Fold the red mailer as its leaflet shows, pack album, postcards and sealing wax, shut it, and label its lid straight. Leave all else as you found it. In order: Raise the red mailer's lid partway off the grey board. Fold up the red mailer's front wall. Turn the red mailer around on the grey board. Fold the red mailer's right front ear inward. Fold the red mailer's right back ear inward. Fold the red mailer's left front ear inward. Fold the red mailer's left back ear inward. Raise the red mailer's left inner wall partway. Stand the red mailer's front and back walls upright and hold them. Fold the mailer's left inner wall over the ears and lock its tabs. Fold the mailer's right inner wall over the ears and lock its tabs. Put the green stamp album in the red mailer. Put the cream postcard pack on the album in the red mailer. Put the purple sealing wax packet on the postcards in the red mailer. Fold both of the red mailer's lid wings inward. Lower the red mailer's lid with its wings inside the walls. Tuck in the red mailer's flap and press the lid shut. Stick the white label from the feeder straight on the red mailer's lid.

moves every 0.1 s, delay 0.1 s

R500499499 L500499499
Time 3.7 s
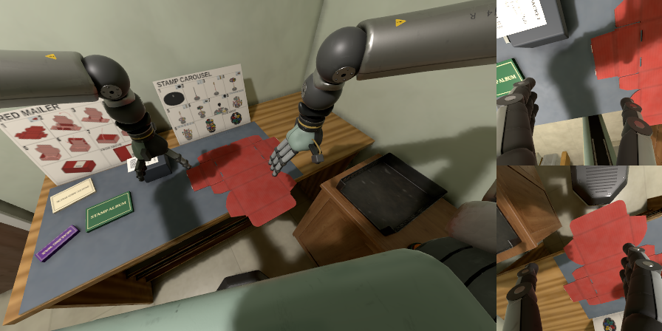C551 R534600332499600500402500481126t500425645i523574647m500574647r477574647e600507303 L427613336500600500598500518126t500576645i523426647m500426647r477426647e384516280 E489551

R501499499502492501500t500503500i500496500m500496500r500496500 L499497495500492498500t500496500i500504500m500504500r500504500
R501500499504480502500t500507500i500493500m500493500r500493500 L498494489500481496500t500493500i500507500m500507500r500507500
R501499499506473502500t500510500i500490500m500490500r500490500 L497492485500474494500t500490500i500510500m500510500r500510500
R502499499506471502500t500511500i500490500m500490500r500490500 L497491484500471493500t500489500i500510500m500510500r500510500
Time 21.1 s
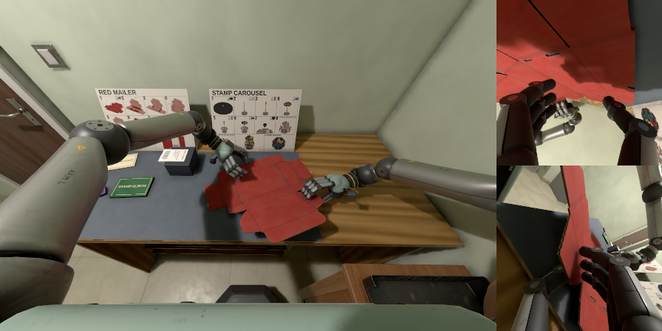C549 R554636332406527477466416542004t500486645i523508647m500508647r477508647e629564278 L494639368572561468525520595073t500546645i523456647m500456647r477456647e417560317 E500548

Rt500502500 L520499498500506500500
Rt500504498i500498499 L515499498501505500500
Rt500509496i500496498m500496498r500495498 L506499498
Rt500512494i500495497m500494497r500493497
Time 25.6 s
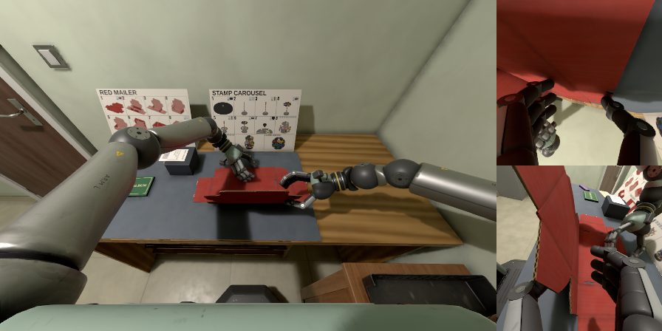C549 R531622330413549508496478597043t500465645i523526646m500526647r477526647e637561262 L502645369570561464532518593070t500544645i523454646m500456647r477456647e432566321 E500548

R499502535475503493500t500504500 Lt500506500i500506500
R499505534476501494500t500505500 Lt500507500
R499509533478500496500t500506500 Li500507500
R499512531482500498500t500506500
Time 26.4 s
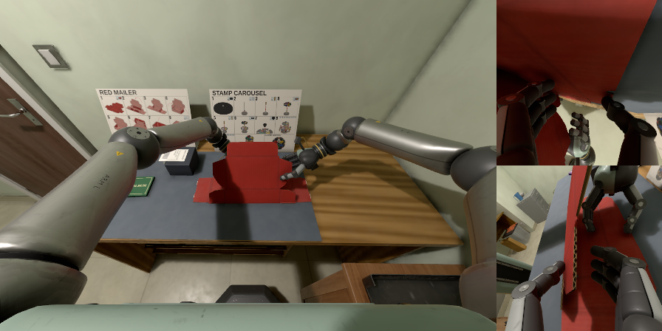C549 R531629355418553478499537593038t500470645i523526646m500526647r477526647e613562298 L502645369570561464532518593070t500544645i523455646m500456647r477456647e432565320 E500548

hold
Lt500509501
hold
Li500508500
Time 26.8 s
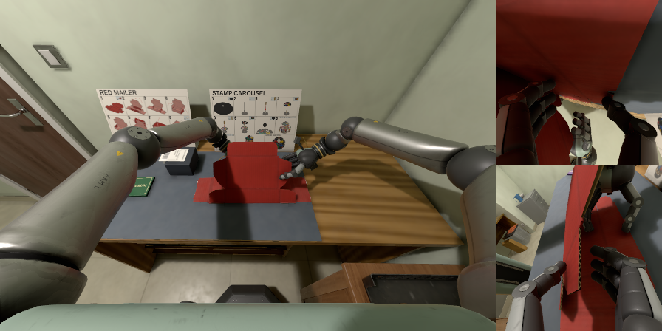C549 R531629356418553478500537593037t500471645i523526646m500526647r477526647e612562299 L502645369570561463533518593071t500545645i523456647m500456647r477456647e432565320 E500548

R499496491505500500500
R500486473515499500500t500502500 Lt500501500i500505500m500502500r500502500
R502482459523500501500t500501500 Lt500492499i500507499m500506499r500506499
R504486454527500503500 Lt500484498i500511499m500510499r500510499
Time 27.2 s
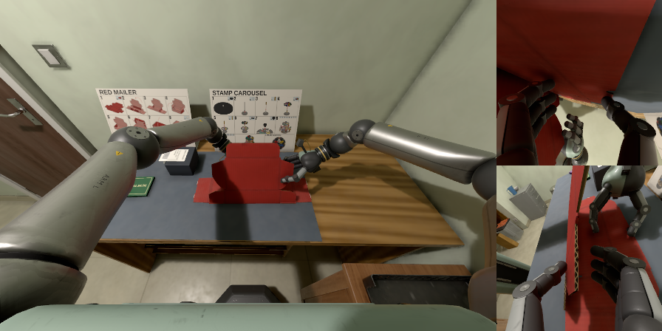C549 R531625348418556486499523597036t500472645i523526646m500526647r477526647e620562292 L502645369570561463532518593069t500544645i523454647m500457647r477457647e432565320 E500548

R506493454527500505500t500499500 Lt500487499i500510500m500506500r500506500
R508498454527499507500 Lt500492500i500509500m500501500r500501500
R515503458523499506500 Lt500501500i500506500m500497500r500497500
R527508465517499503500t500498500 Lt500505501i500504501m500496500r500496500
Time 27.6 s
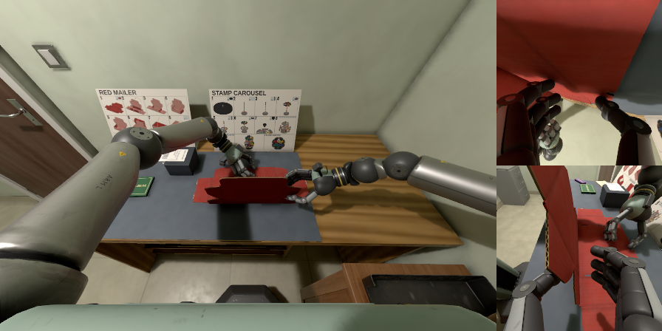C549 R534623328414550509499482598036t500472645i523526646m500526647r477526647e636562264 L502646369569561462532520592053t500534644i523455646m500463646r477463646e433566320 E500548

R537509476510500501500t500499500 Lt500507501m500496500r500496500
R545506488504500501500t500500501 Lt500507501i500503501m500496500r500496500
R538503495t500501500 Lt500508501i500502501
R519502499
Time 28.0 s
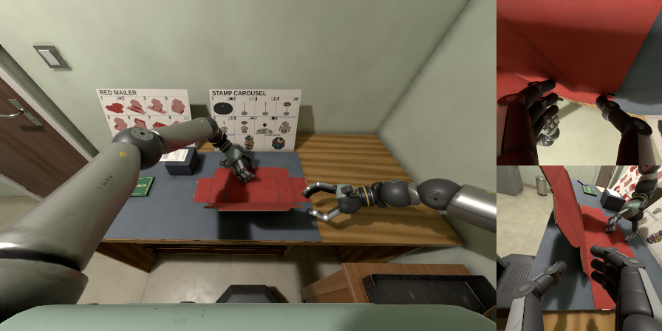C549 R552626320413547516500468595037t500471645i523526646m500526647r477526647e642558244 L502646369569561462532520592059t500535644i523456646m500459646r477459646e433566320 E500548

Rt500501500 Lt500508501i500501501
Rt500501500 Lt500509501
R498499500
hold
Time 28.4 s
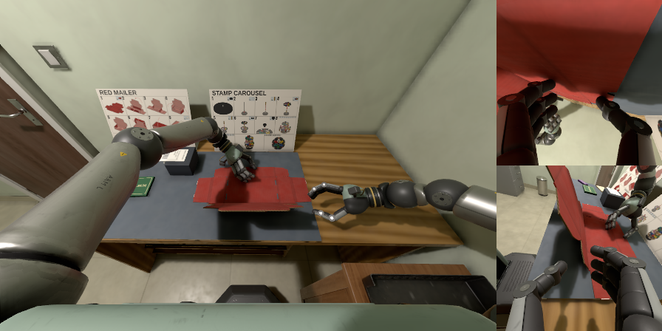C549 R554626320413547515500469595036t500472645i523526646m500526647r477526647e642557242 L502646369569561462533520592060t500535644i523456646m500458646r477458646e433566320 E500548

Lm500499501r500499501
R499500501 Lm500499500r500499500
hold
R498499501
hold
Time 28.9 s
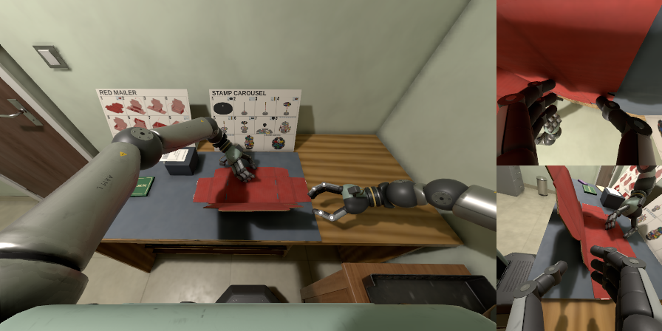C549 R554626320413547515500469595036t500472645i523526646m500526647r477526647e642557242 L502646369569561462533520592061t500535644i523456646m500457646r477457646e433566320 E500548

hold
R499497510509491497500t500499500i500502500m500502500r500502500 L498494496
R499494520518482493500t500495500i500505500m500505500r500505500 L497480493500497502500
R497491524522479492500t500492500i500509500m500509500r500509500 L496475489496490508500t500504500i500502500m500502500r500502500
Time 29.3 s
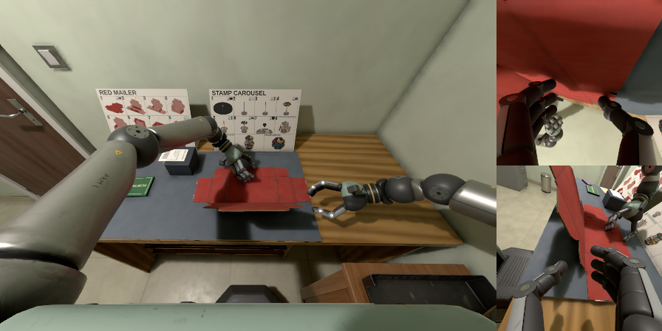C549 R554625323413549512490461591037t500472645i523527646m500527647r477527647e642558244 L501643368569562463532520593066t500541645i523457647m500457646r477457646e432564320 E500548

R497490523522479492500t500489500i500511500m500511500r500511500 L494479482492483515500t500499500i500503500m500503500r500503500
R498491521522480492500t500488500i500511500m500511500r500511500 L493483477491480518500t500499500i500503500
R498491521522480493500e490496533 L493487477491479518500t500499500
R498492523522479492500 L493488478490479518500
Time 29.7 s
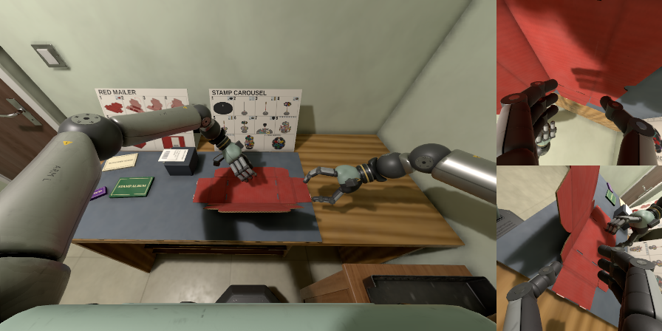C549 R554622332417556503459437566059t500461645i523538647m500538647r477538647e639559256 L499636360562573473501535594065t500542645i523459647m500459646r477459646e415556317 E500548

R498492524521479492500 L493490478489479518500
R498493523521480492500t500499500 L494490478490479518500
R498493522522480492500 L494490479490479518500
R497494522522480492500 L494489478490479518500e505486502
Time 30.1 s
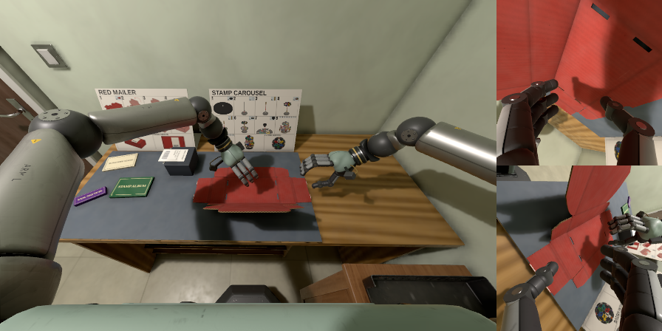C549 R553619343425566498436428527065t500458645i523541647m500541647r477541647e634556270 L496631351549585479461542582065t500542645i523460647m500460646r477460646e408552315 E500548

R496496524521480493500 L493489478490478519500
R496500527515481496500 L493490479490479519500
R495505530509482499500e469489541 L494490479489479518500e520478505
R493512533501485502500e456486550 L494490481490479517500e521470503
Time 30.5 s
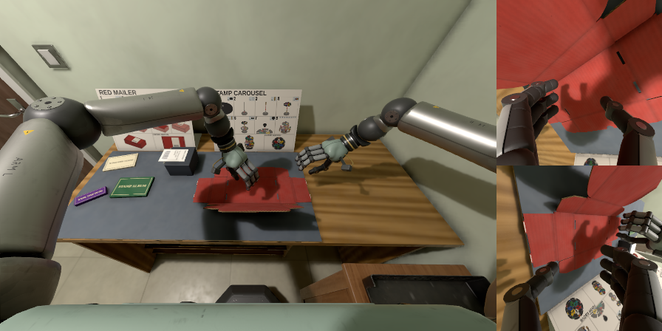C549 R552619355431572495429431487065t500458645i523541647m500541647r477541647e627552283 L493627342530593479426537557065t500542645i523460647m500460646r477460646e410547316 E500548

R493517533495488505500e441488556 L494491482491481516500e522469500
R493521532494489505500e429498555 L494491480491481517500e525468500
R493523529495491504500e425513547 L493490480490479518500e528469499
R491525518497495503500e444524530 L494490479490479518500e528476498
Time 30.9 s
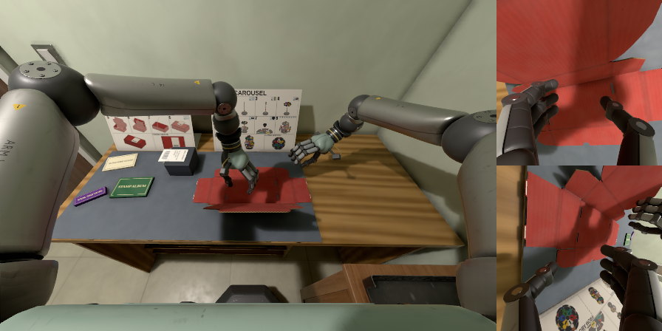C549 R550627369429566477438425478065t500458645i523541647m500541647r477541647e603548305 L490623334512595472406520526065t500542645i523460647m500460646r477460646e419533315 E500548

R491528507499498501500e469526514 L494490479490479518500e528479497
R494522500 L496492484493485513500e522485498
R498509498 L499496493497494505500e511494499
hold
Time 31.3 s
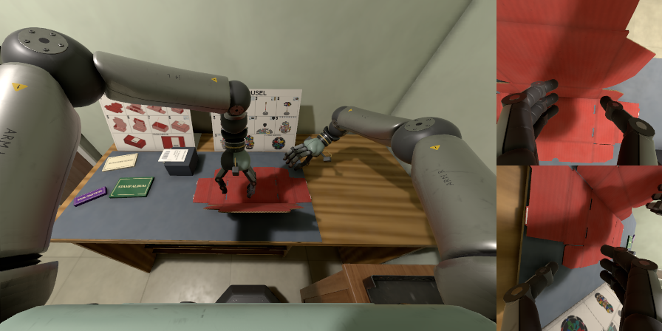C549 R547637372428564473440423478065t500458645i523541647m500541647r477541647e587556313 L488620327500593463400500500065t500542645i523460647m500460646r477460646e428523314 E500548

L498500500500500500500
hold
hold
hold
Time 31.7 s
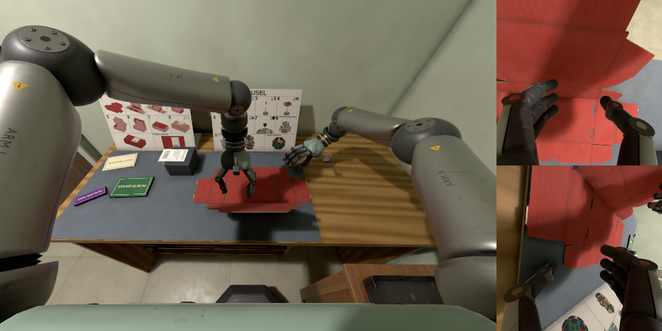C549 R547637372428564473440423478065t500458645i523541647m500541647r477541647e588557313 L488620327500593462400500499065t500542645i523460647m500460646r477460646e429522314 E500548

R500498496
hold
hold
hold
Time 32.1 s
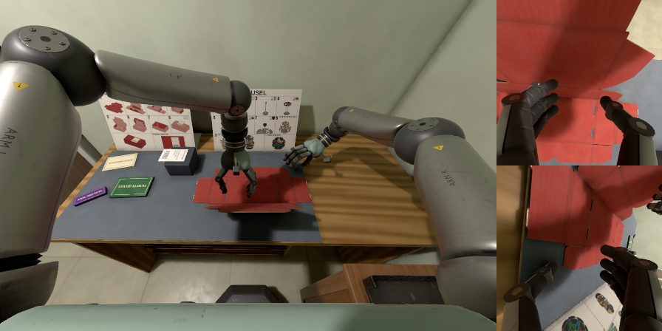C549 R547637372428564473440423478065t500458645i523541647m500541647r477541647e589556313 L488619327500593463400500500065t500542645i523460647m500460646r477460646e429522314 E500548

L499503490
L500506480
L500507477
L500507478
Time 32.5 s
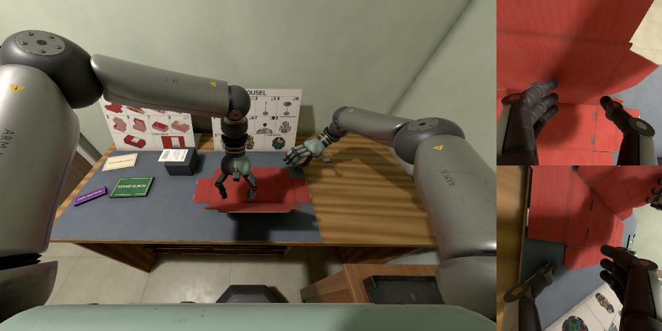C549 R547637372428564473440423478065t500458645i523541647m500541647r477541647e589556313 L488621322500593463400500500065t500542645i523460647m500460646r477460646e427523314 E500548

L499509479
L499509481
L499510483
R496499498 L500510485
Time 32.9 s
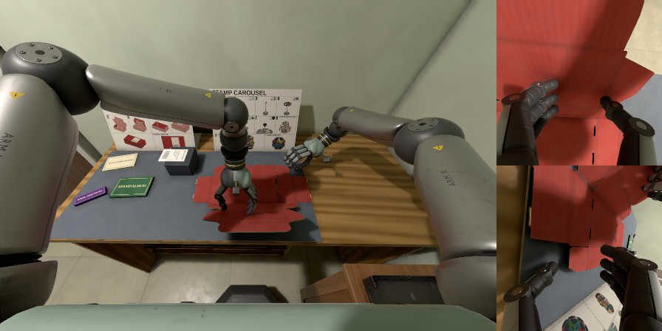C549 R547637372428564473440423478065t500458645i523541647m500541647r477541647e589556313 L488625314500593463400500500065t500542645i523460647m500460646r477460646e424527315 E500548

R485499498 L500506490
R472499497
R466499497
R466500497
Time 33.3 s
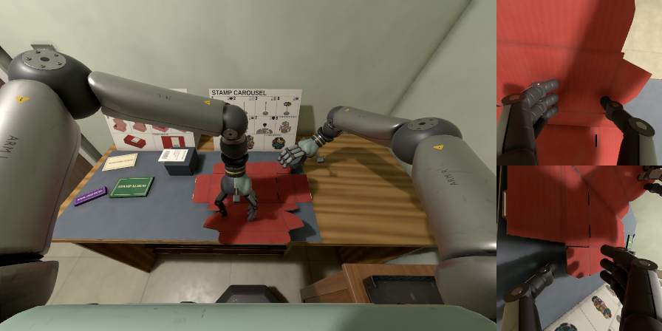C549 R539637372428564473440423478065t500458645i523541647m500541647r477541647e588556313 L489628310500593463400500500065t500542645i523460647m500460646r477460646e423529315 E500548

R466500497 L499500499500499500500
R466500497
R467499497
R469499497 L499498500
